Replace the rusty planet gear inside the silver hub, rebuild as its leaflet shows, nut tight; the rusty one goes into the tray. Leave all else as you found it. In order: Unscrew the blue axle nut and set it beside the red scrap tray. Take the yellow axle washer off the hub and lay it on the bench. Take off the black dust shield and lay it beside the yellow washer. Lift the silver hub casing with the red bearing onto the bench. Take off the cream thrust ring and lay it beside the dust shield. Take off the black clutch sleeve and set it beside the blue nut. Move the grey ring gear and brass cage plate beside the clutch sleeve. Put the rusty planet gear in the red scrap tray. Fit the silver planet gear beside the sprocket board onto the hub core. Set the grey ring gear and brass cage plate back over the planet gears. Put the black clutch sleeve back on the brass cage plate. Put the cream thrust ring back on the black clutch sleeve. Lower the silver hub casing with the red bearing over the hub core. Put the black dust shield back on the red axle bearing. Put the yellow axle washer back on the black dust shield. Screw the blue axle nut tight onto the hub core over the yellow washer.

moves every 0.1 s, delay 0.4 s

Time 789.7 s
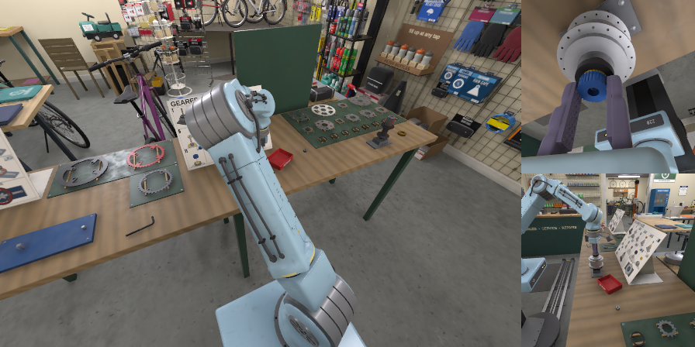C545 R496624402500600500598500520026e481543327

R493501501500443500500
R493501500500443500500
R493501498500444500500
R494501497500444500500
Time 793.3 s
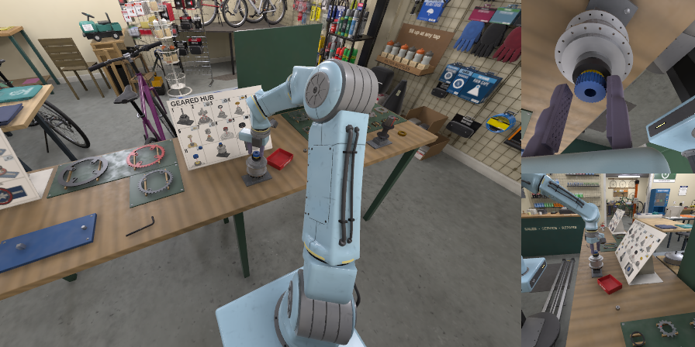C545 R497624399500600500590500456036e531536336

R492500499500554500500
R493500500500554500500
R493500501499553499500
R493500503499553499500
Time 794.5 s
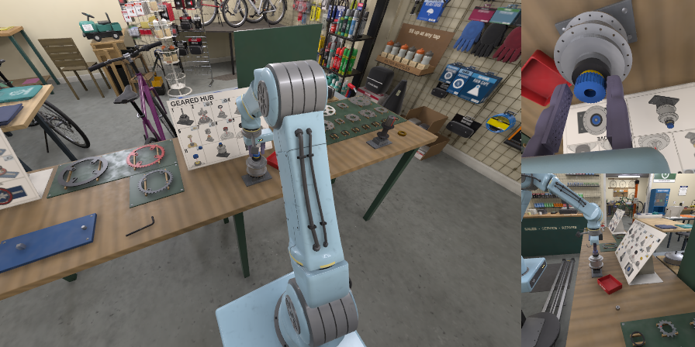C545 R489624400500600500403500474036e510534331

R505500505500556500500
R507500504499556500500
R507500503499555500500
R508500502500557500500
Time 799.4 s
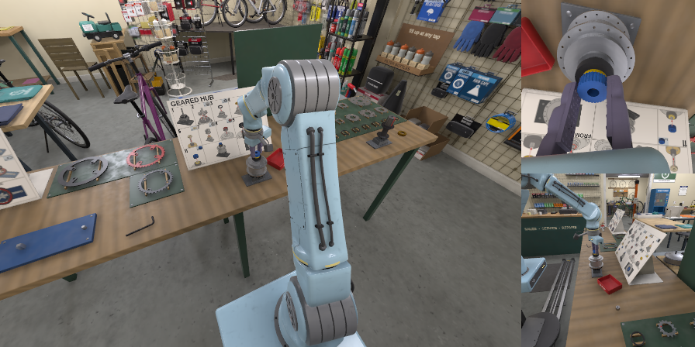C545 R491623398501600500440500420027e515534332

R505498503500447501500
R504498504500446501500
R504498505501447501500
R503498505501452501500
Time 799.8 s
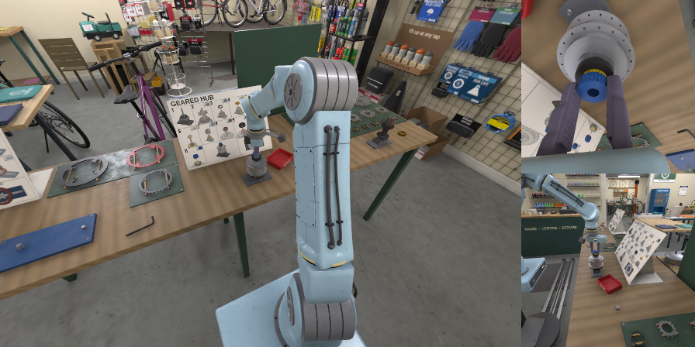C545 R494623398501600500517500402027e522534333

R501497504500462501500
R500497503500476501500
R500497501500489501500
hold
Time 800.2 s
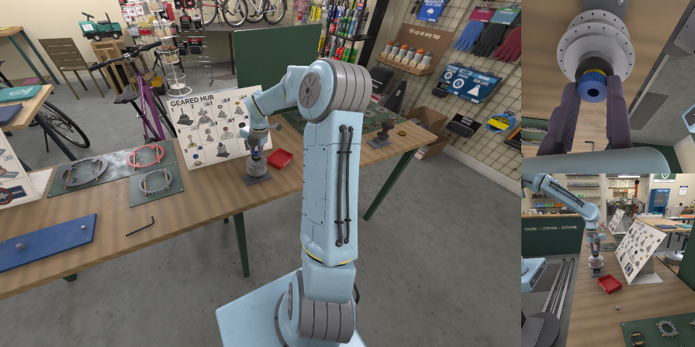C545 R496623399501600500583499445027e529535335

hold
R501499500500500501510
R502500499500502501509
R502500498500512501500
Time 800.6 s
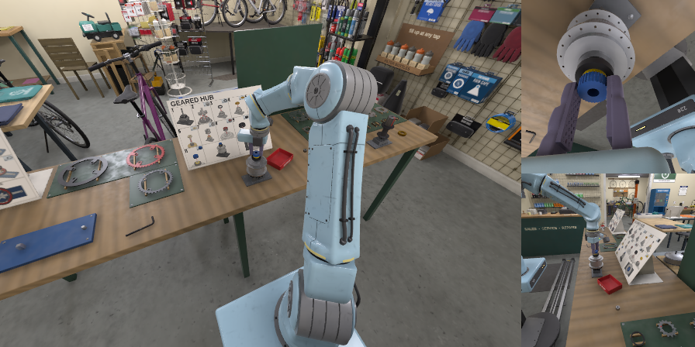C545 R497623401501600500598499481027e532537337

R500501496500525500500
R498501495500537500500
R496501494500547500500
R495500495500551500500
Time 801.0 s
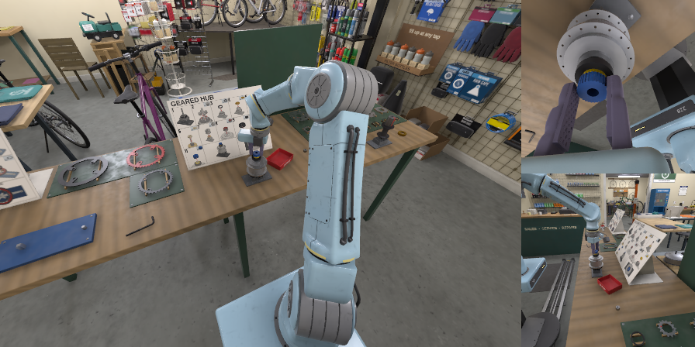C545 R497623401500600500598500480033e532537337

R493500496499553499500
R493500497499554499500
R493500498500554500500
R493500499500553500500
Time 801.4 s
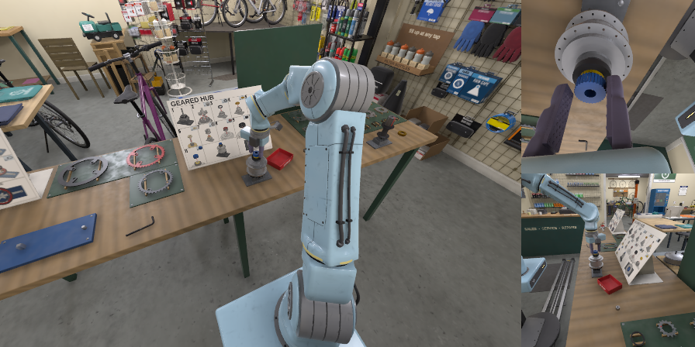C545 R496624399500600500574500433036e528535334

R493500502500554499500
R492500504499554499500
R494500504499553500500
R495501505500554500500
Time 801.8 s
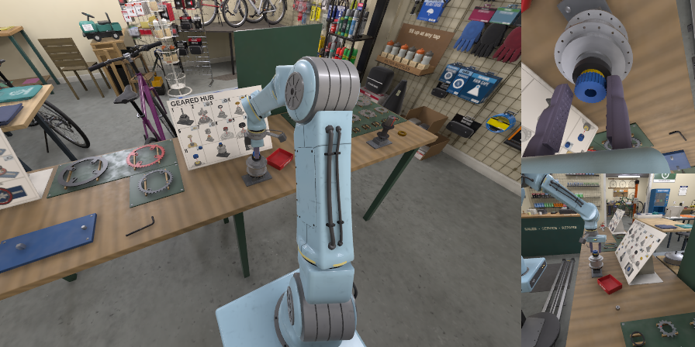C545 R493624397500600500503500400036e521533332

R496501506500555499500
R497500507500555499500
R499499508500557500500
R501500508500557500500
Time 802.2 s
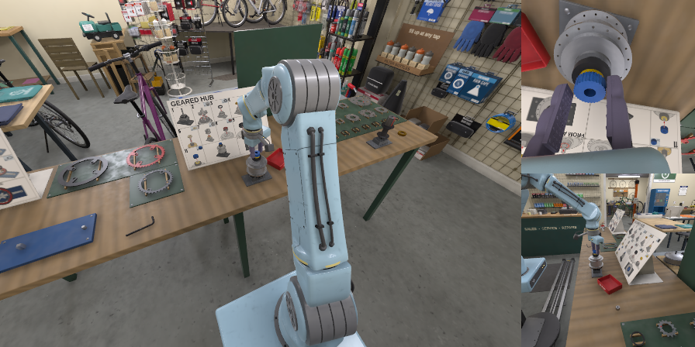C545 R490623398500600500429500429036e513534331

R503501508499556500500
R504500507499555500500
R505500505500557500500
R506500504500556499500
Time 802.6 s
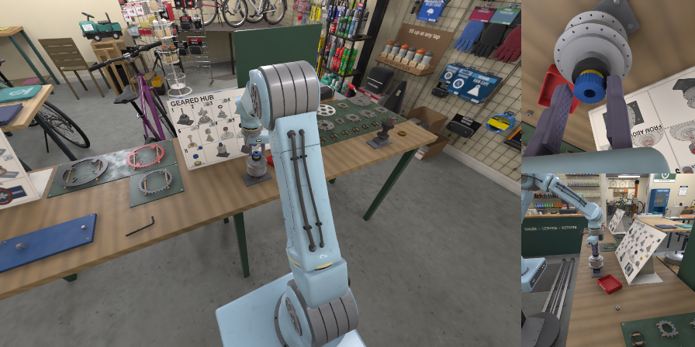C545 R489623401500600500400500507036e506535331

R507500503500556499500
R507500502500555500500
R508500499500556500500
R508500498500556500500
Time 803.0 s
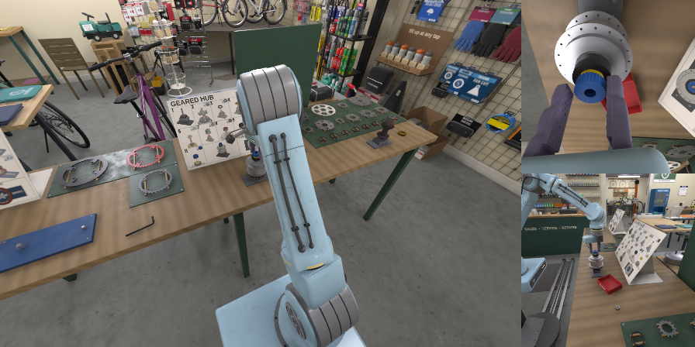C545 R491624404500600500440500580036e499537332

R507500496500556500500
R506500495500556500500
R505500494500557500500e484504495
R503500493500556500500
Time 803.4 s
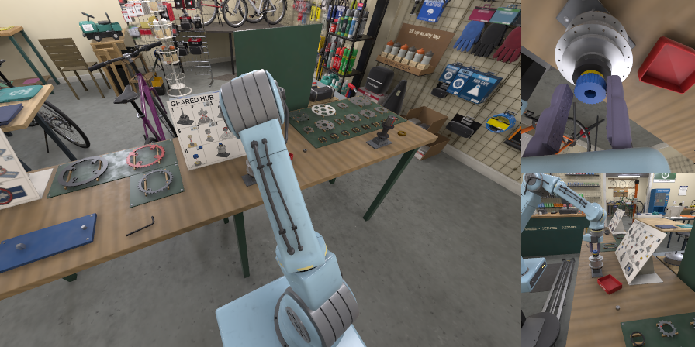C545 R494624405500600500522500598036e492540331

R502500493500556500500
R500500493500551500500
R500500494500540500500
R500500496500525500500
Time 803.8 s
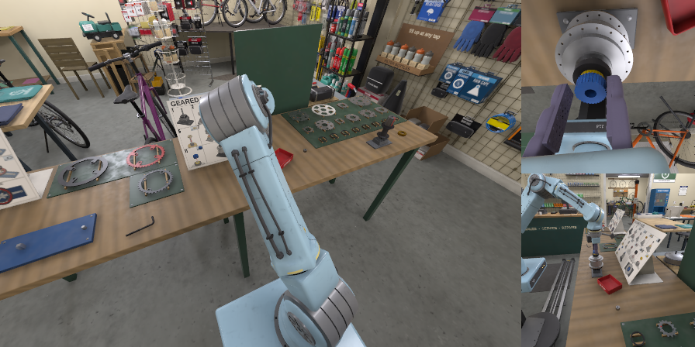C545 R497624403500600500588500547036e485542328

R499500499500512500500
hold
R500500500
hold
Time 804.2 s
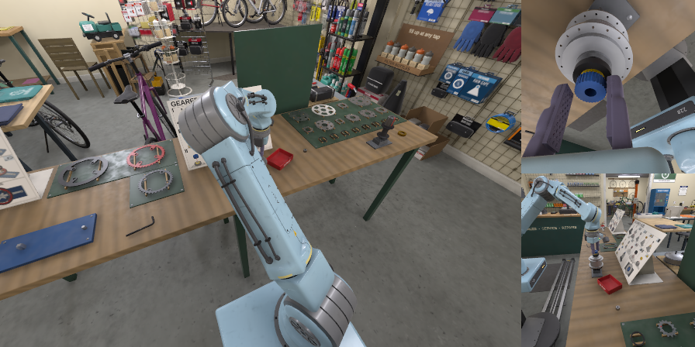C545 R497624400500600500597500475036e476545326

R500500500500499500464
R499500501
R498500501
R499500500500500499500
R500500501500495499500
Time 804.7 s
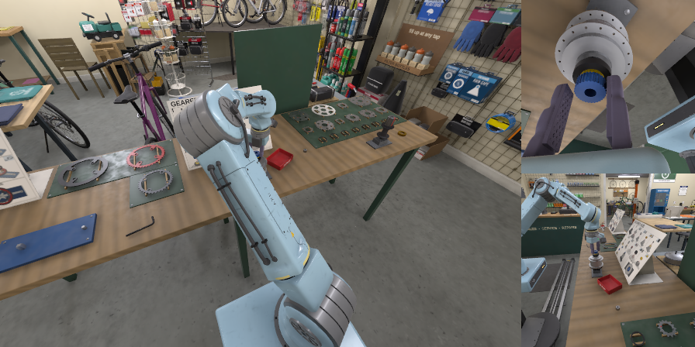C545 R497624399500600500594500465036e475546326

R500500502500484500500
R500500504500469500500
R500500505500455500500
R499500506500447500500
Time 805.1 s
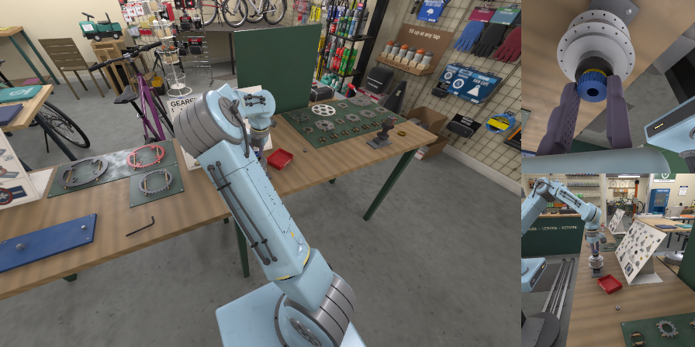C545 R496624400500600500594500465027e475546326

R498500506500444500500
R496500505500444500500
R495500504500443500500
R494501503500444500500
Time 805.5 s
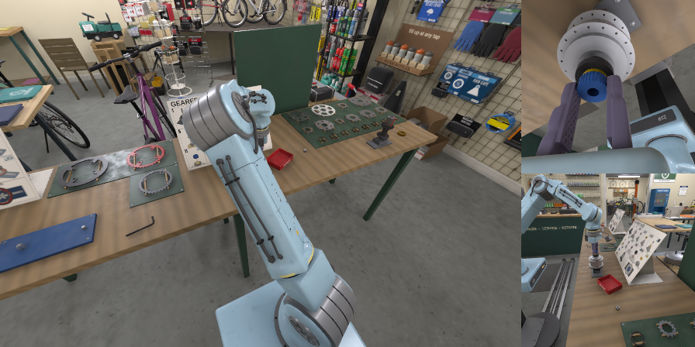C545 R496624401500600500600500509027e480543327

R494501502500444500500
R494501501500444500500
R494501499500444500500
R494501498500444500500
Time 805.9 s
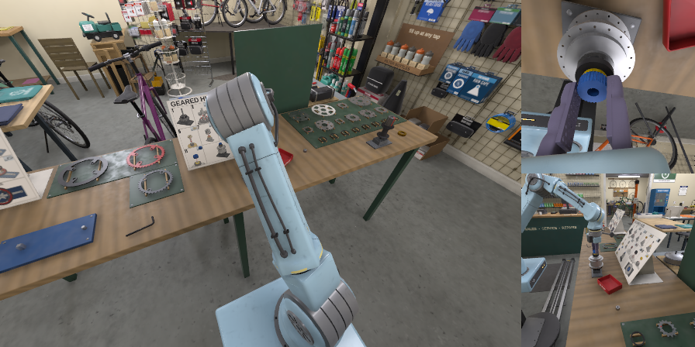C545 R495624404500600500558500581027e490540329

R494500497500444500500
R495500495500444500500
R496500495500444501500
R498500494500443501500
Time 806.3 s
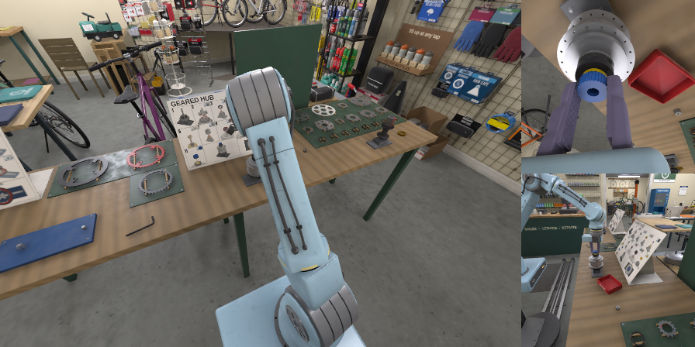C545 R492623404500600500477500597027e497538331

R499500494500443500500
R500500494500445500500
R502500494500444501500
R503500494500444501500
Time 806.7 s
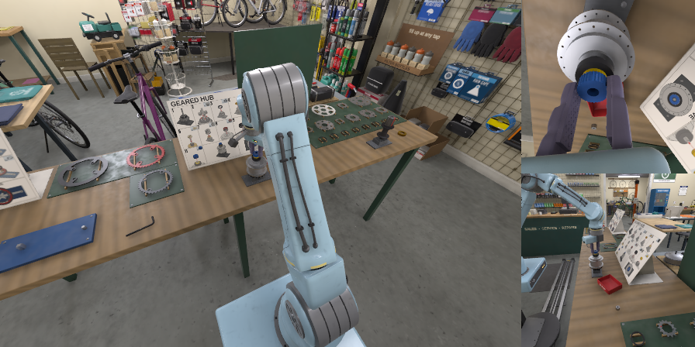C545 R490623403500600500411500546027e504536331

R504500495500446501500
R505500496500446501500
R505499497500446501500
R506499498500446501500
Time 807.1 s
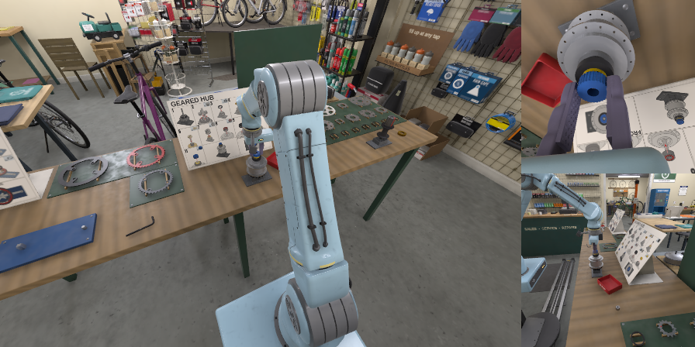C545 R490623400500600500407500462027e511534331

R506499500500446500500
R506499501500446500500
R506499502500447501500
R505498503500447501500
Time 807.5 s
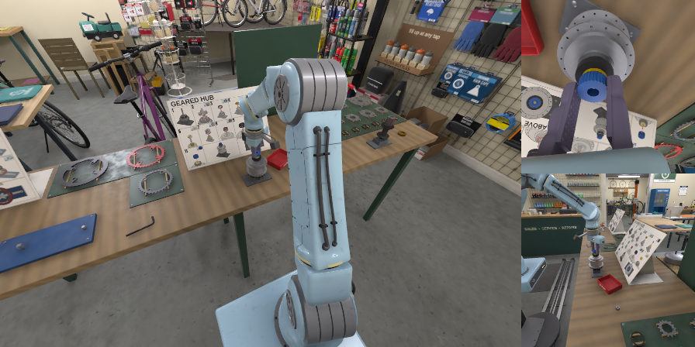C545 R492623398500600500465500406027e518533332

R504498504500446501500
R503498505501447501500
R502498505501456501500
R501498504500467501500
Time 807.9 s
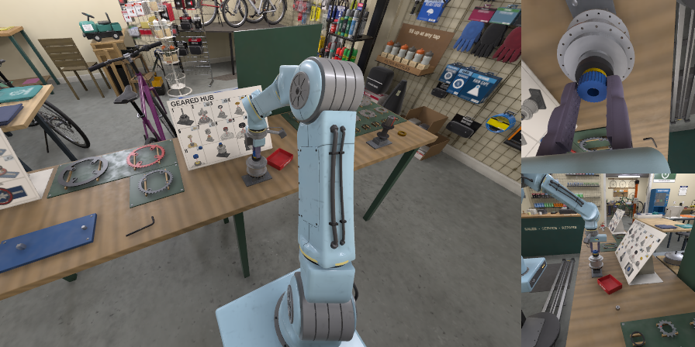C545 R495623398500600500544500410027e525534333

R500498502500482501500
hold
hold
R501499500500500501510
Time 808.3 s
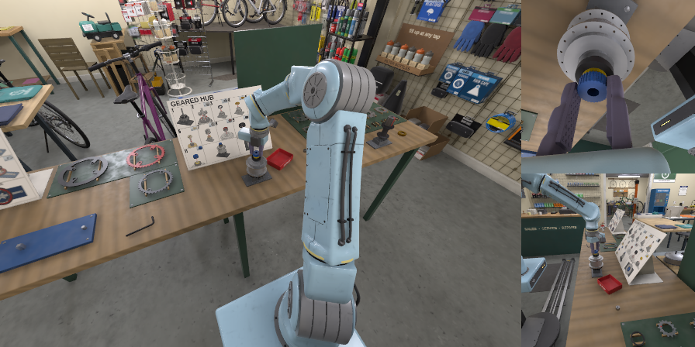C545 R496623400501600500594499466027e531536336

R502500499500502501509
R502500498500512501500
R500501496500525500500
R498501495500538500500
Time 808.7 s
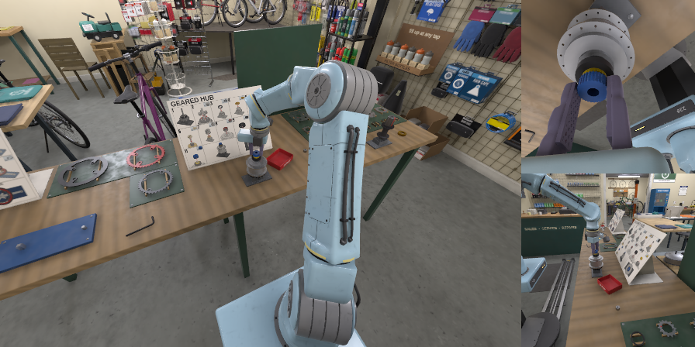C545 R497623401501600500598499481027e532537337

R496501494500546500500
R495500495500550500500
R494500496500553499500
R493500497499554499500
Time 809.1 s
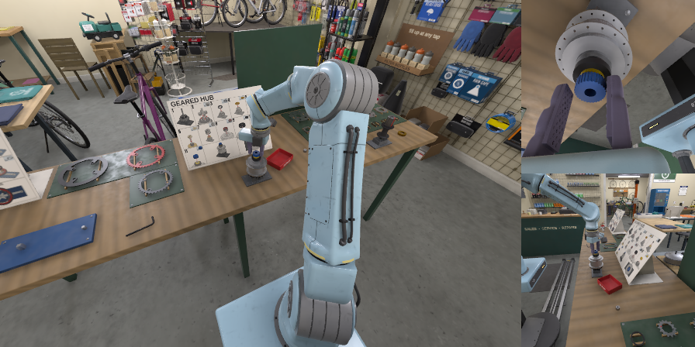C545 R497623400500600500593500463036e531536336

R492500498500554500500
R493500500500554500500
R493500501500553500500
R493500503499553500500
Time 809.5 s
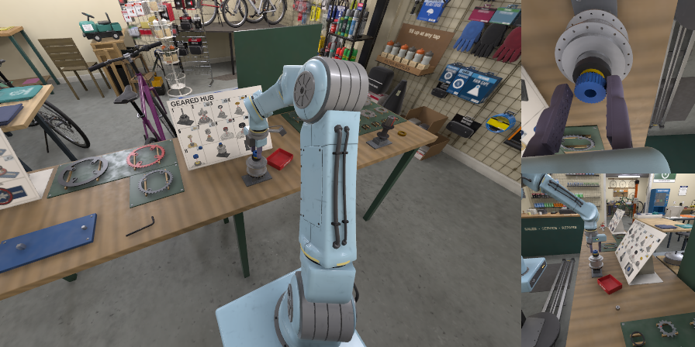C545 R495624398500600500543500410036e524534333

R494500504499554499500
R495500506500554499500
R496500507500555499500
R497500507500556500500
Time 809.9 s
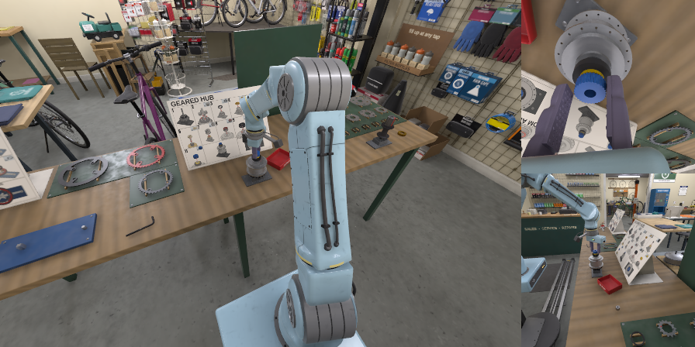C545 R491623398500600500454500411036e515533331

R499500508500557500500
R501500508500556500500
R502501508499557500500
R504500507499556500500
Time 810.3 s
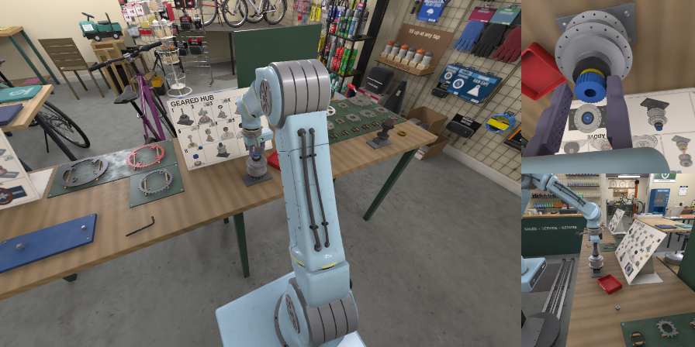C545 R490623400500600500407500464036e510534331

R505500505500555500500
R506500504500556499500
R507500503500556499500
R508500502500556500500
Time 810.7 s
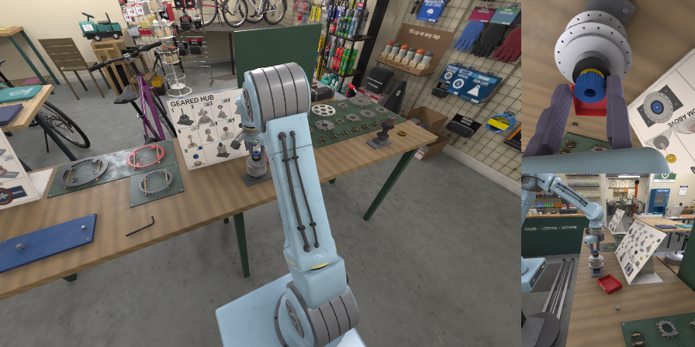C545 R490623403500600500413500549036e503536332

R508500499500556500500
R508500498500556500500
R507500496500556500500
R506500495500556500500e486504495
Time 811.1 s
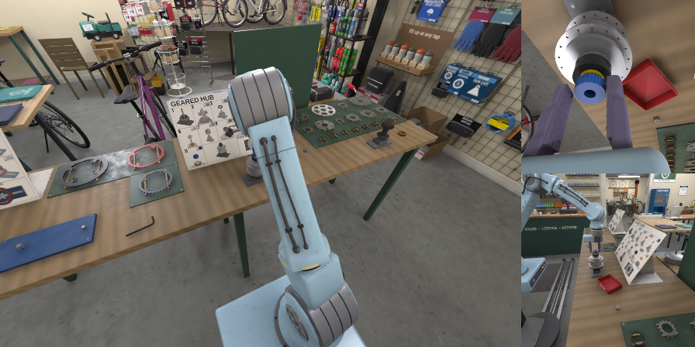C545 R492623405500600500479500598036e496538331

R504500494500556500500
R504500493500556500500
R502500492500556500500
R500500493500551500500
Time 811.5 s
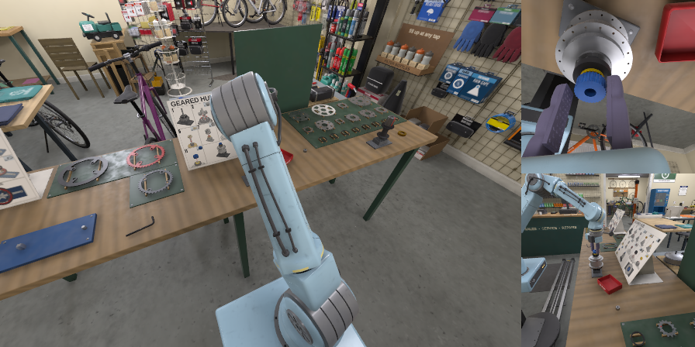C545 R496623404500600500561500580036e489540330

R499499495501540500500
R500500496500525500500
R500501498500511500500
hold
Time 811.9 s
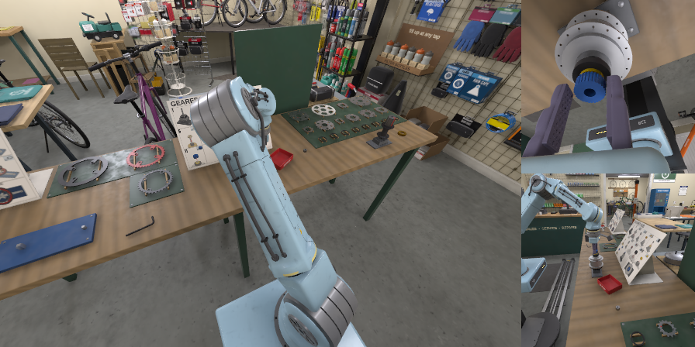C545 R497623401500600500600500506036e481543327

hold
hold
R499499501500500500464
R498499501
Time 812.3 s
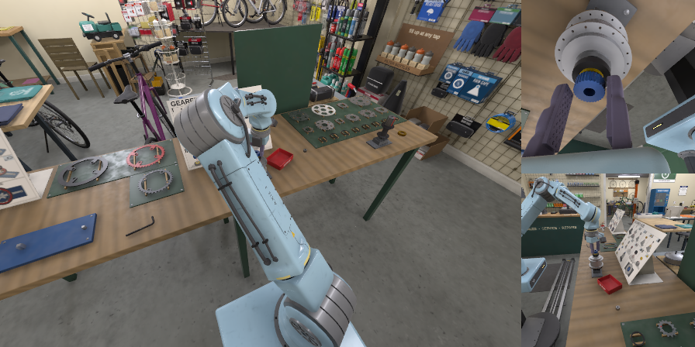C545 R497623399500600500594500465036e475546325

R498500501
R499500501500498499500
R500500502500488500500
R500501503500475500500
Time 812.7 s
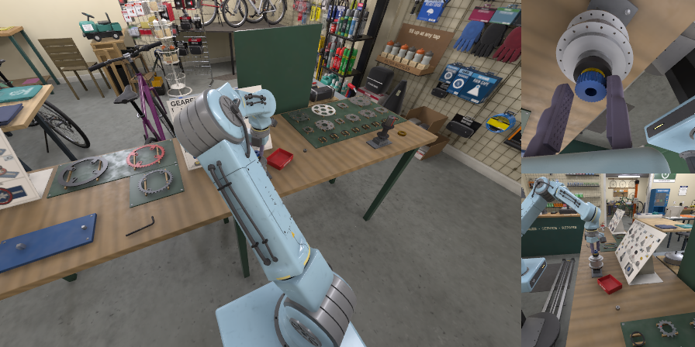C545 R497623400500600500594500465032e475546325

R500501505500460500500
R500501506500449500500
R498501506500445500500
R497501506500443500500
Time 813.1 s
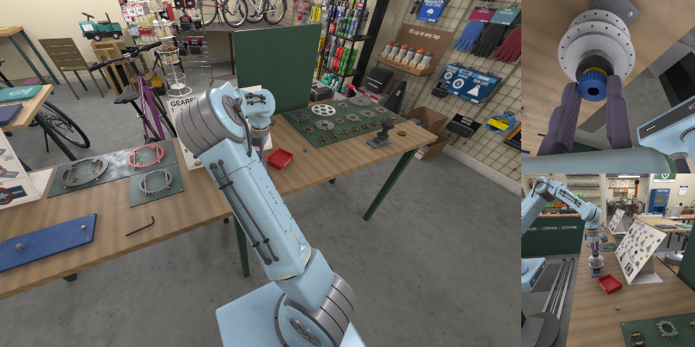C545 R496623400500600500597500477026e476545326

R496501505500444500500
R495501504500444500500
R494501503500444500500
R494501501500443500500
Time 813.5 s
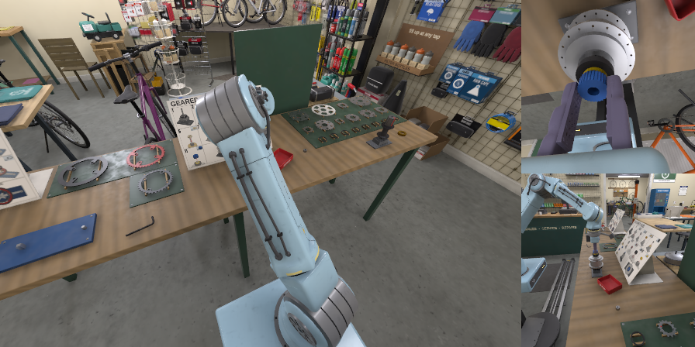C545 R496623403500600500586500551026e485541328

R494501500500444500500
R494501499500444500500
R494501497500444500500
R495501496500444500500
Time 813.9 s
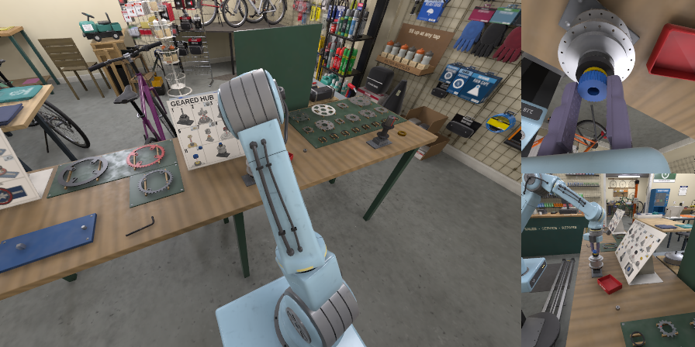C545 R493623404500600500506500600026e495538330

R496501495500444500500
R497501494500443500500
R498501494500443501500
R499501494500444501500
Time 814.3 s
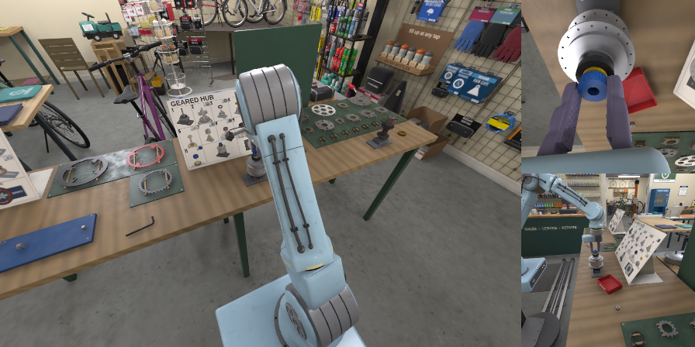C545 R491623404500600500437500578026e500537331

R501501494500444500500
R502500494500444501500
R503500495500445501500
R504500496500446501500
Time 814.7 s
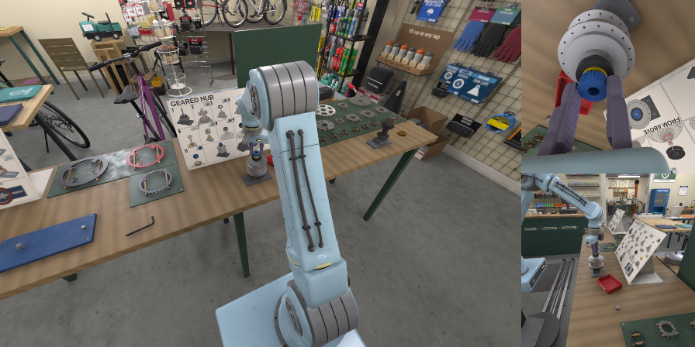C545 R490623401500600500400500502026e507535331

R505500497500446501500
R506500498500446501500
R506500499500446501500
R506499500500447501500
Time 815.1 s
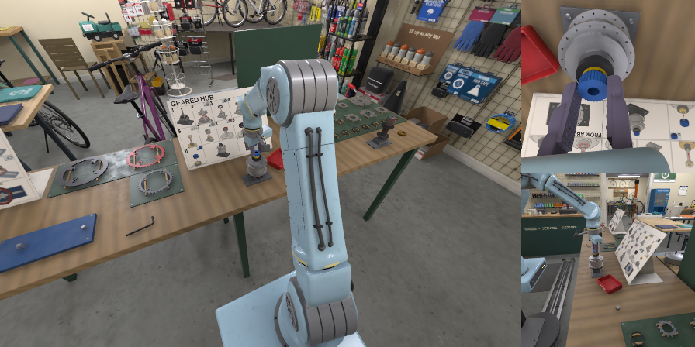C545 R491623399500600500432500427026e513534331

R506499502500447501500
R506499503500447501500
R505499504501446501500
R504499505501447501500
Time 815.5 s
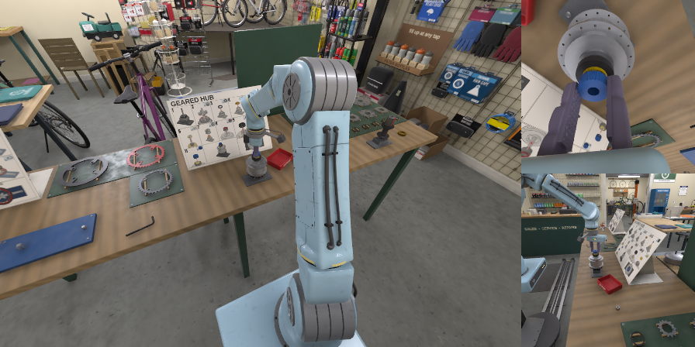C545 R494623398500600500517500402026e522534332

R503499505500452501500
R502499504500462500500
R501499502501475500500
R500500501500490500500
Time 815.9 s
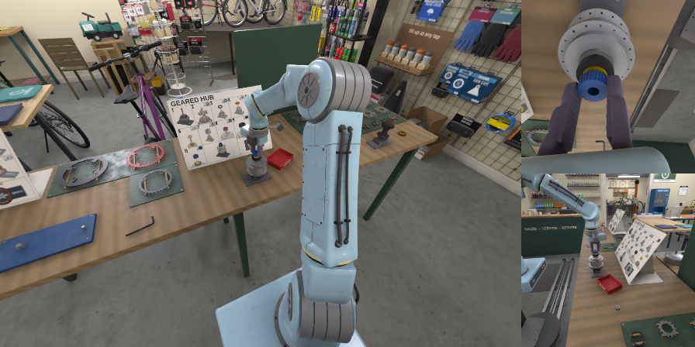C545 R496622399500600500578500437026e527535334

hold
hold
hold
R501487500500502500500
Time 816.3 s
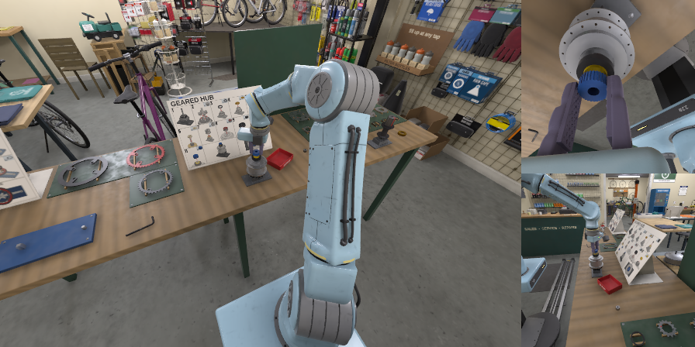C545 R497622401500600500598500481026e532537337

R503475499500507500500
R508479498500520500500
R512492498500533500500
R515507498500543500500
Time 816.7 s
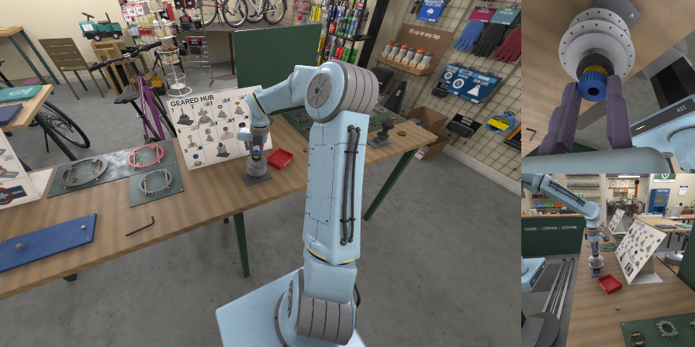C545 R496622401500600500598500481026e532537337

R517519496500548499500
R517525497499550499500
R516526498500552500500
R516527500500554500500
